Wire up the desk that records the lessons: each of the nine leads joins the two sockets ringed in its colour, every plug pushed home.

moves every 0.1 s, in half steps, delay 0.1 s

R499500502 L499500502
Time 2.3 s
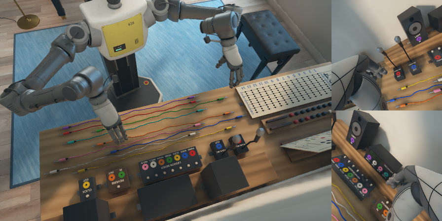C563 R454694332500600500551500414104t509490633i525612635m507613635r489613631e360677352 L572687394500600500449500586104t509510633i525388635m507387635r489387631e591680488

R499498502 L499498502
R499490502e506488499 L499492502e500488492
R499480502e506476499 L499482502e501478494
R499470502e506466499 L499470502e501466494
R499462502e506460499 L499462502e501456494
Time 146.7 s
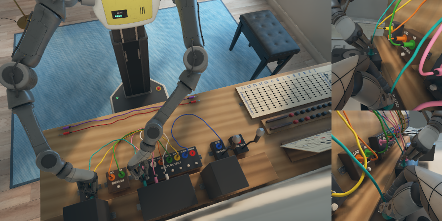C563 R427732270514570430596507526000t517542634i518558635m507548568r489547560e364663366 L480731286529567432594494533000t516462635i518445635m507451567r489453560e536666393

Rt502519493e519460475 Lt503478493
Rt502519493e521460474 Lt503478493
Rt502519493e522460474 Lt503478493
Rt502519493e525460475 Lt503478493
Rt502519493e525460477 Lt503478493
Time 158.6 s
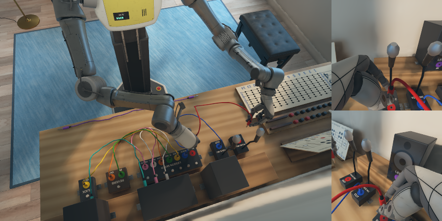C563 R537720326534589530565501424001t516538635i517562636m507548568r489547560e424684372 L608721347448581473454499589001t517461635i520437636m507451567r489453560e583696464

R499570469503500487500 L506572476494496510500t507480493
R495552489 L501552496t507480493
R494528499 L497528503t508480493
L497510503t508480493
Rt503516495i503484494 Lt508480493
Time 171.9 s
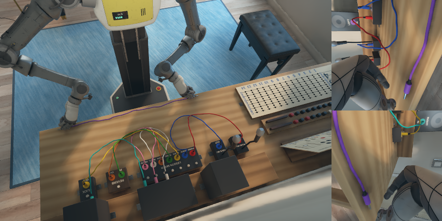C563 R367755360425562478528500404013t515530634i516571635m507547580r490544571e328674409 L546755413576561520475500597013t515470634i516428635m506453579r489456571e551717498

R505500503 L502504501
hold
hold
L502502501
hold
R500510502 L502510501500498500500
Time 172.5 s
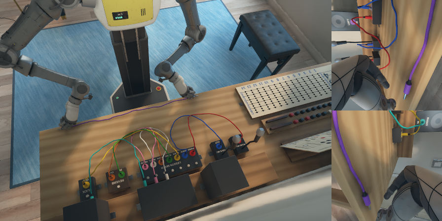C563 R368755360425562478528500404013t515530634i516571635m507547580r490544571e328675409 L546755413576561520475500597013t515470634i516428635m506453579r489456571e551717498

R500528502499500502500 L500528502500494500500
R500540502 L500542500500494500500
R499542502 L502544500498496500500
R500538502 L502540500498498500500
R500530502 L500532502
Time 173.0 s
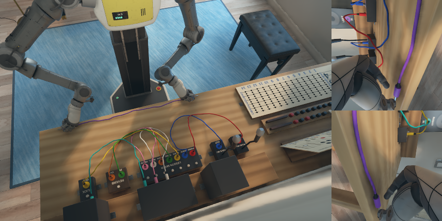C563 R367763360424561478528500404013t515530634i516571635m507547580r490544571e330679409 L546763413576561523471500596013t515470634i516428635m506453579r489456571e548718497

R503518503 L500522502
R500508502
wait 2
R500504502500500500500t500502500i500498500 Lt500497500i500503500
Rt501504500i501497500 Lt501496500i500504500
Rt501504500 Lt501496500i500505500
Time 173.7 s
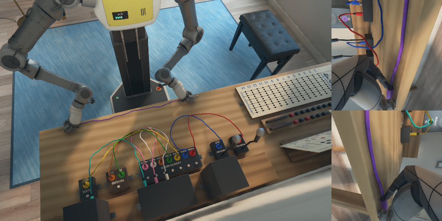C563 R367766360424561478528499404012t515530634i516571635m507547580r490544571e332682410 L546766413576561523471500596012t515470634i516428635m506453579r489456571e547719497

Rt500499500i501496500 Lt501496500i501505500
Rt500499500 Lt500501500i501506500
Ri501495500 Li501506500
Ri501494500 Li501508500
Ri501494500 Li501508499
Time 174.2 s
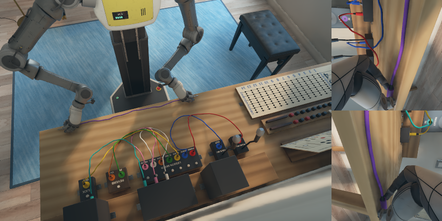C563 R367766360424561477528499404012t515530634i516569636m507547580r490544571e332682410 L546766413576561523471500596008t516467634i517432636m506453580r489456571e547719497

R499504504i501492500 Li501510499
Ri501491499 Li501509499
Ri501489499 Lt500499500
Rt500501500i501489499 Lt501492499i502510497m500500499r500500499
Rt501507498i502488496m500500499r500500499 Lt501486497i502514495m501500497r500500497
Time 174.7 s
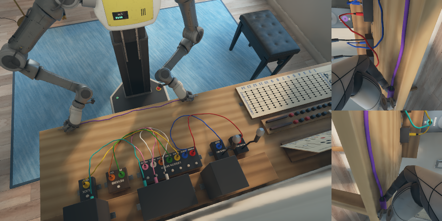C563 R368766360424561477528499404010t515530634i516565637m507547580r490544571e332682410 L546766413576561523471501596005t515468634i517439637m506453580r489456571e547719497

Rt501514497i503483494m500500496r500500497 Lt501484496i503517493m501500496
Rt502517495i503483493 Lt501485496i503517493r500500497
Rt502517496i503486494m500500497r500500497 Lt501485495i503518493m500500497r500500497
Rt502517496m500500497r500500497 Lt501485496i503517494m500500497r500500497
Rt502517495m500500497r500500497 Lt501485496m500500497r500500497
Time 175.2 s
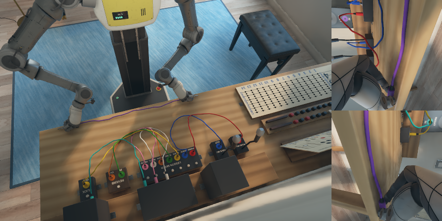C563 R367766360424561477528499404004t515532634i518556636m507547576r490544568e332682410 L546766413576561523471501596002t516465634i517441636m507453575r489456567e547719497

Rt501515496i502485494m500500497r500500497 Lt501485496m500500497r500499497
Rt501514496m500500497r500501497 Lt501485495m500500497r500499497
Rt501514496m500500497r500501497 Lt501485495m500500497r500499497
Rt501514496m500500497r500501497 Lt501485495m500499497
Rt501514496m500500497 L502500500t501485495r500499498
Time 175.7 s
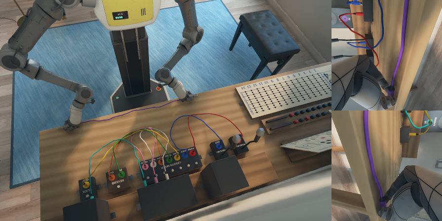C563 R368766360424561477528499404003t516534634i517558636m507547572r490545563e332682410 L546766413576561523471501596002t516465634i517441636m507453570r489455562e547719497

Rt501514496m500501497r499501498 L501498498t501485495m500499498
Rt501514496 L504498491t501486496i503516494m500499499r500499499
Rt501515496r500501499 L503500489t501490497i502512496
Rt501515496r500501500 L502504491t500493498i501509497r500500501
Rt501515496 L501506498t500495499i500506498m500500501
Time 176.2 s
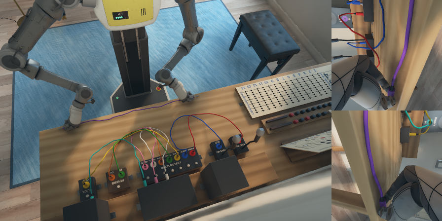C563 R368766360424561477528499404003t516534634i517558636m507548568r489546560e332682410 L547765411576561523471500596003t516466634i518441636m507451568r489454560e547719496

Rt501515496 Lt500498500i500501500m500501500r500501500
Rt501515496 Lt500499500i501500500m500501500r500500499
Rt501515496 Lt500500499i500499500m500500499
Rt501515496
Rt501515495 Lt500500499i500497500
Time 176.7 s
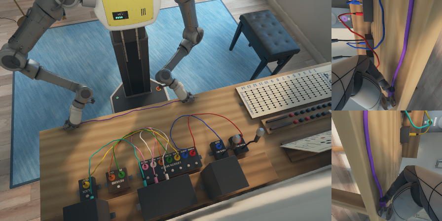C563 R368766360424561477528499404003t516534634i517558636m507548568r489547560e332682410 L547766411576561523471500596005t515468635i518441636m507452568r489454560e547719495

Rt501515495 Lt500502500i500493500
Rt501515495 Lt499504500i499486498m500501505r500501504
Rt501515496 L500504500i498483497m500502508r500503507
Rt501515496 Lt500501500i498485498m500501508r500503507
Rt501515496 Lt500498500i499498501m500500504r500501506
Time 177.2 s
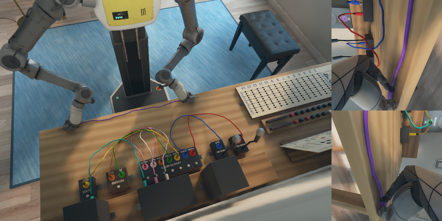C563 R368766360424561477528499404003t516534634i517559636m507548568r489547560e332682410 L547766411576561523471500596014t515472634i517430634m507453572r489456564e547719495

Rt501515495 Lt500497500i500505501m500500502r500500504
Rt501515495 L499504502t500496500i500498501m499500505r500500504
Rt501515495 Lt501495500i500499500r500500502
Rt501515496 Li500502500
Rt501515496 Lt501495500
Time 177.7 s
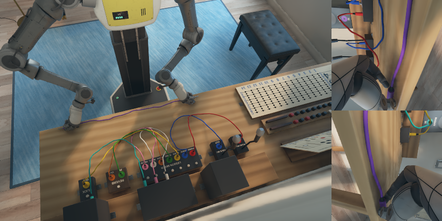C563 R368766360424561477528499404003t516534634i517559636m507548568r489547560e332682410 L547766411576561523471500596014t515469634i516425635m507453580r489457571e547719495

Rt501515496 Lt501495500i500505500
Rt501515496 Lt501494500i500505500
Rt501515495 Lt501493499i500505500
Rt501515495 L502504500t501492499i500505500
Rt501515495 Lt501492499i500505500
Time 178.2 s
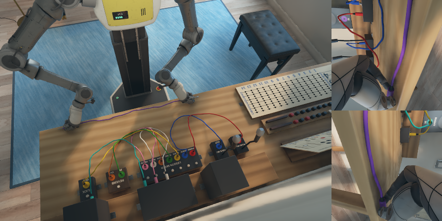C563 R368766360424561477528499404003t516534634i517559636m507548568r489547560e332682410 L547766411576561523471500596007t516466635i516431636m506453580r489457571e547719495

Rt501515496 Li500505500
Rt501515496 Lt502492499i501506500
Rt501515496 Lt501495498i501502499
Rt501515495 Lt501490497i501507498m500500498r500500499
Rt501515495 Lt502485495i502512495m501500496r500500497
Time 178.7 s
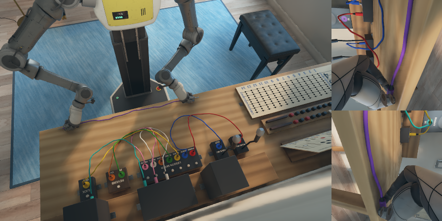C563 R368766360424561477528499404003t516534634i517559636m507548568r489547560e332682410 L547766411576561523471500596002t516463635i517436636m506453581r489457571e547719495

Rt501515495 Lt502483494i503515494
Rt501515496 Lt502483494m500500497r500500497
Rt501515496 Lt502483494i502513495m500500497r500500497
Rt501515496 Lt502484495m500500497r500500497
Rt501515495 Lt502484495m500500497r500500497
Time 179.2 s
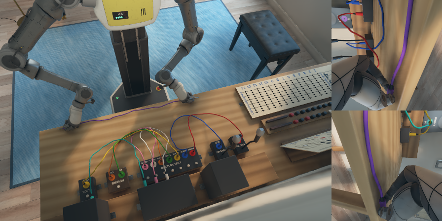C563 R368766360424561477528499404003t516534634i517559636m507548568r489547560e332682410 L547766411576561523471500596000t517461635i518437635m507453576r489457567e547719495

R503500503t501518495i503482493 L499500502t502481493i503516494m500500497r500499497e507496496
R514484509502498500500t501519494i503481492 L496482501500502500500t502479493i503518494m500500497r500499497
R532462513500492500500t501518494e495482489 L496462501500506500500t502480493i503517494m500500497r500499497
R555442522500484502500t500512496i502486495e494480485 L492444502500514500500t501487496i501512496m500500497r500499498
R572434526500478502500t500512496i502487495e500486482 L488434503500522500500t501492498i501510497m500500497r500499498
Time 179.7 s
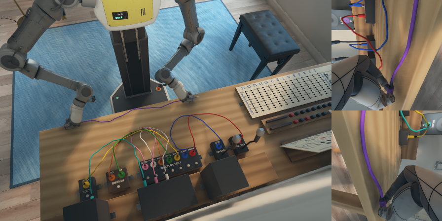C563 R371762361425561476530500405003t516534634i517558636m507548568r489547560e331680409 L546762410576561522473500596000t517460634i517436636m507453571r489456562e549718495

R584436523500474502500t501514496i503485495 L486432501502526500500t501491498m500499498r500498499
R591448511500472502500t501516495i503483493 L486438495502528500500t501488496i502512496
R598466497500474502500t501518494i503482492 L487452479502528500500t501485495i502513495m500499499
R603480485500474502500t501519494i503481492e546522460 L487468464502526500500t502484494i503515494
R607486482500474502500t500513496i502488495e553522454 L488480451500524500500t502482494i503517494
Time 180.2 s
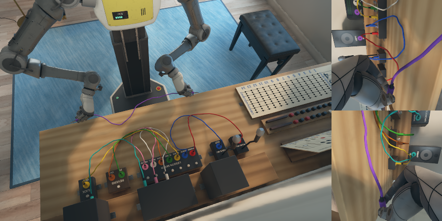C563 R393748364431560460551501414003t516534634i518558636m507548568r489547560e335682404 L543745408579561504496499600001t517461635i517436636m507452568r489454560e557715497

R607486484502474500500t500509498i501491497e555520456 L489486447500524500500t502482494
R605486491502476500500t500509498e557522462 L490490449500524500500t501487496i502513496
R603482493500478500500t500509498e558520461 L490488451500524500500t501485495i502516494
R603476493500478500500t500509498i502490497e562516460 L492486450500522500500t502483494i503518493
R603470491500478500500t500509498e562510458 L496482450502522501500t502481493i503519492
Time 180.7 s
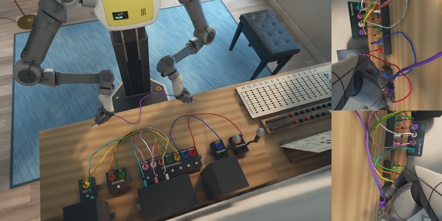C563 R421743359441560446569502427004t516534634i517559636m507548568r489547560e351688394 L539741393579560487518498598001t517461635i517436636m507451568r489454560e563712487

R600466490502478500500t500509498e562504458 L502480448502522501500t502483494i503517494
R600464490502476500500t500510498e563498456 L503476446500522502500t502481493i503519493
R599458492500476500500t500510497e563494456 L505474445500524500500t502481493
R595454493500476500500t500510497e561488456 L508470447500524500500t502481493
R593452494502474500500t500510497e559482457 L510466448500526502500t502481493
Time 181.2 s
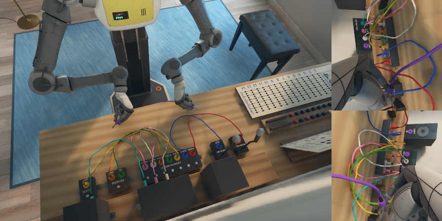C563 R449734356453560435582503443004t516533635i518559636m507548568r489547560e368690383 L539735378575561473537496593000t517460635i517436636m507451567r489453560e571708477

R591450494502472500500t500511497i501489496e557474455 L511462450500528502500t502481493
R590450499500470500500t501513496i502487495e553468454 L511460452500530500500t502481493
R588450499500466502500t501515495i502485494 L511456454502534500500t502481493
R584454498502462501500t501517495i503484494 L511454460502536501500t502481493
R582460488502462500500t501519494i503482493 L507454468502536501500t502481493
